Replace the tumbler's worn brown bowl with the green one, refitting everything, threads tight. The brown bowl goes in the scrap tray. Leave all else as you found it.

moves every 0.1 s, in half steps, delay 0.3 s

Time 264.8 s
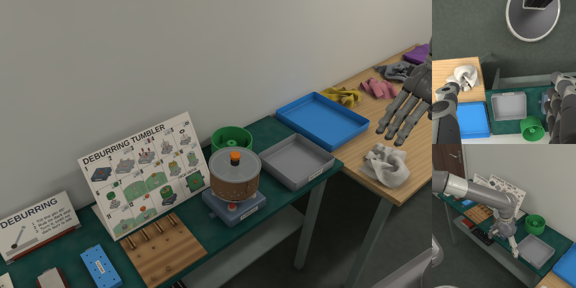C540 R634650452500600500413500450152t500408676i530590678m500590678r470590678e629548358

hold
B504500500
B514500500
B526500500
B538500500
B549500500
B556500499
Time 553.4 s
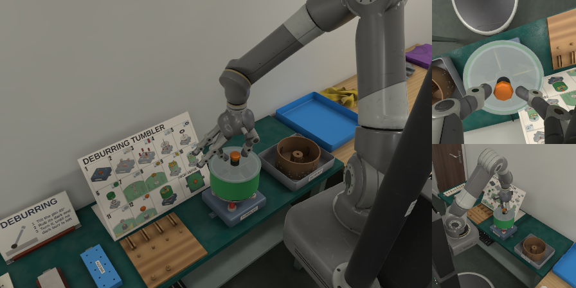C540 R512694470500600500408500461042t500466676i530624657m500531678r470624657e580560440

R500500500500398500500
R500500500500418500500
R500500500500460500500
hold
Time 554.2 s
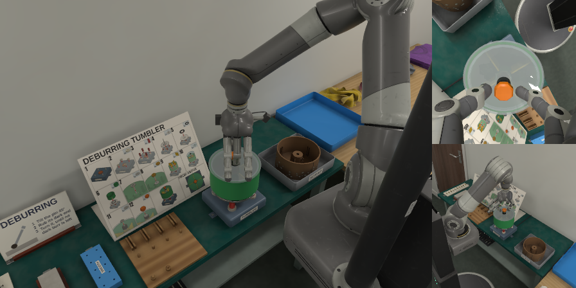C540 R512694471500600500503500400042t500466676i530624657m500531678r470624657e588565448

Rt500509497i500496503m500486496r500496503
Rt500500501i500501500m500496500r500501500
Rt500503499i500501500m500496499r500501499
Rt500513496i500497503m500481494r500497503
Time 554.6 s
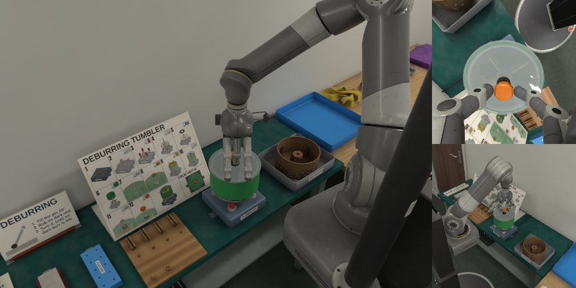C540 R512694471500600500502500400033t500470675i530623658m500527677r470623658e588565448

Rt500523492i500493506m500467486r500493506
Rt500526490i500490508m500463483r500492506
R500500500500520500500t500526490i500493506m500463482r500492506
R500500500500558500500i500495503r500492506e489490490
R500500500500588500500i500497502m500462482r500492505
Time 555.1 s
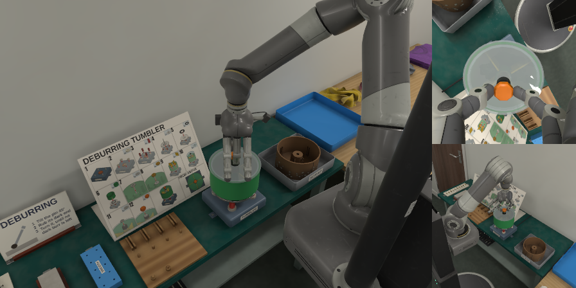C540 R512694471500600500502500400030t500472675i530619662m500525677r470620661e588565448

R499500498500596500500i500496503r500492505
R499500498502598499500i500494504r500492505
R500500500500598500500i500497502r500492505
R500500500500596500500i500500499r500492505e483488482
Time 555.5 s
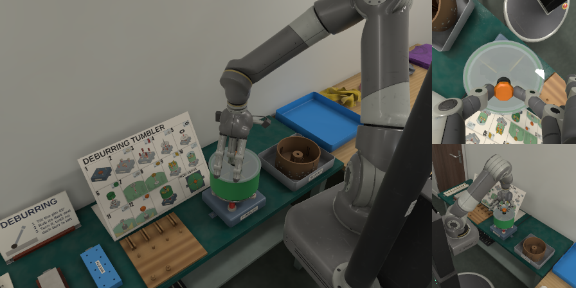C540 R512694471500600500463500407029t500472675i530610669m500525677r470610668e585563446

R500500500500596500500i500500499r500494503
R500500500500598500500i500498501
R499500498500598500500i500493504
R500500500500596500500i500493504r500498501
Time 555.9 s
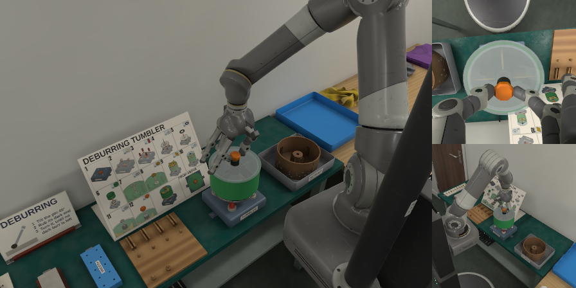C540 R512694471500600500409500458029t500472675i530606672m500525677r470601674e580560441

R500500500500596500500
R498500501499596498500
R498500501499596498500e485496486
R500500500500598500500
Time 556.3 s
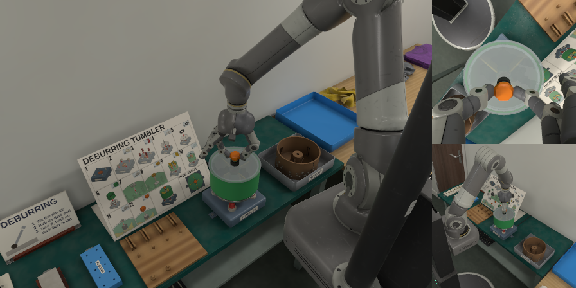C540 R512694471500600500405500532029t500472675i530601674m500525677r470597676e575557436

R500498500500598500500
R500500500500578500500
R500500500500538500500
hold
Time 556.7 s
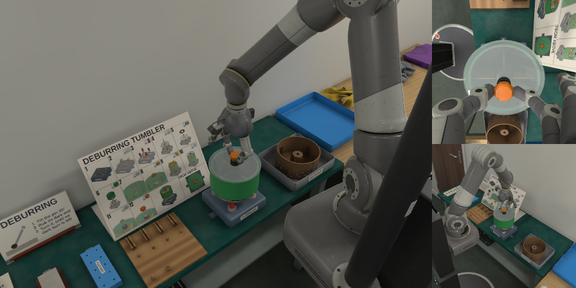C540 R512694471500600500453500588029t500472675i530599675m500525677r470596676e571556432

hold
R500500500500544500500
R500500500500590500500
R500500500500604500500
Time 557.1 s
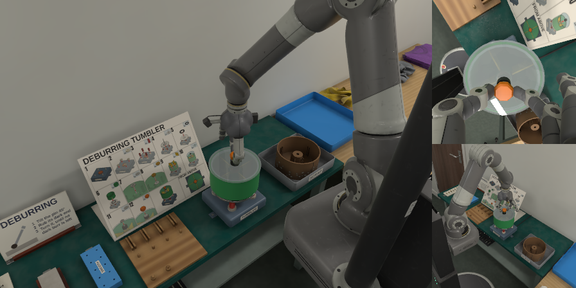C540 R512694471500600500487500599029t500472675i530599675m500525677r470596676e569555430

R501500502500604500500e485496490
R501500502500604500500
R501500502500598500500
R500498500500560500500
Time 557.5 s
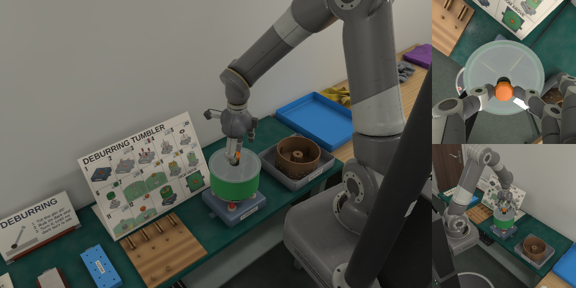C540 R512694471500600500541500591029t500472675i530599675m500525677r470596676e566554427

hold
R501500502500502500500
hold
R501498502500506500500
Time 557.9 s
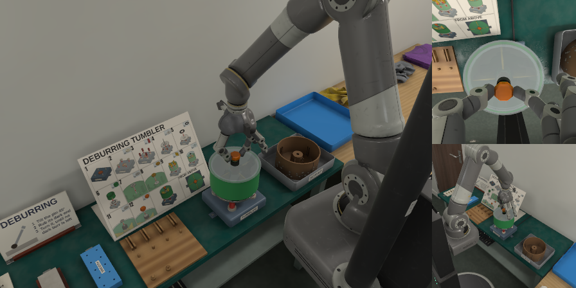C540 R512694471500600500588500547029t500472675i530599675m500525677r470596676e563554424

R501500502500540500500
R501500502500576500500
R501500502500592500500
R501500502500588500500
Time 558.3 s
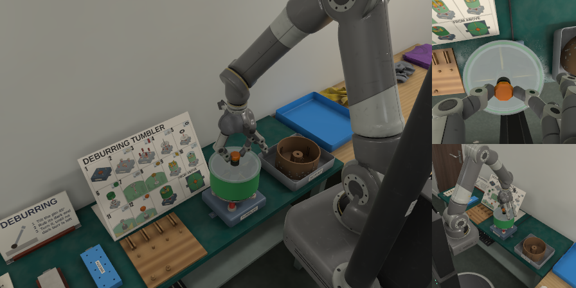C540 R512694471500600500589500545029t500472675i530599675m500524677r470596676e563554424

R501498502500554500500
hold
hold
R501500502500534500500
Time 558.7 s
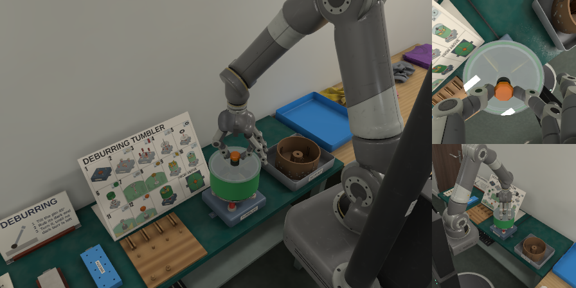C540 R512694471500600500599500485029t500472675i530599675m500525677r470596676e560554422

R503500501500560500500e500500496
R503498501500542500500
R503498501500516500500
hold
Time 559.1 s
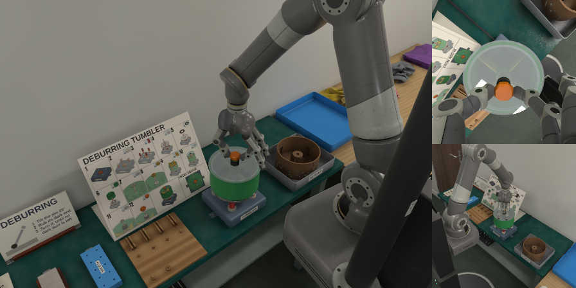C540 R512694471500600500595500468029t500472675i530599675m500525677r470596676e559554421

hold
R501500502500528500500
R503500501500548500500
R502498499500534500500
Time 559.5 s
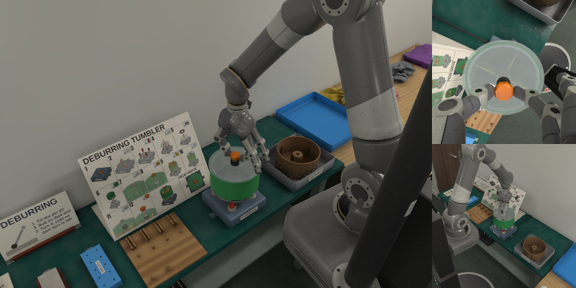C540 R512694471500600500587500451029t500472675i530599675m500525677r470596676e559554421

R500500500500514500500
hold
hold
R502498499500502500500t500519493i500499500m500471488
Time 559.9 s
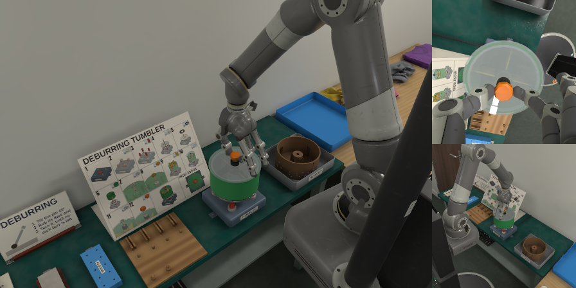C540 R512694471501600500575500434029t500472675i530599675m500524677r470596676e558554420

R502498499501500502500t500507498m500489497
R500500500501494502500t500499500i500501500m500501500
R500500500500486500500t500498500i500501500m500502500
R500500500500462500500t500497500m500503500
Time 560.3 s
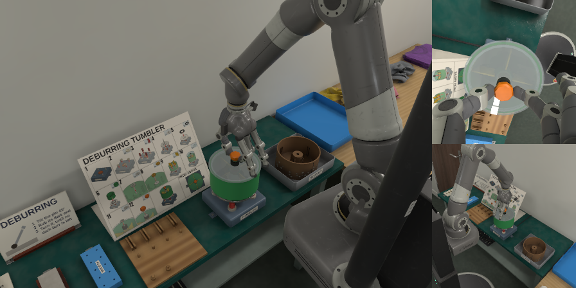C540 R512694471501600500575500434029t500472675i530598675m500525677r470596676e558554420

R500500500500436500500m500502500
R502500499500426500500t500498500m500502500
R500500500498424501500i500509494m500502500r500511494
R500500500500424500500t500499500i500514491m500502500r500517490
